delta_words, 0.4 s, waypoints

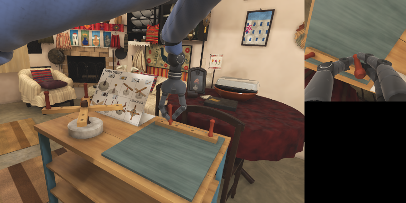R 106 318 788, 0 100 1, -98 0 19, 7, tips 0 -15 176, 15 13 178, -15 15 178. Base. Camera 446, 1 31 95, 100 -5 0

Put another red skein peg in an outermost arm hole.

R left 139 up 28 near 40 tipnear 1 tipleft 1 close 7t500525487i500479491m500478491 B500500500
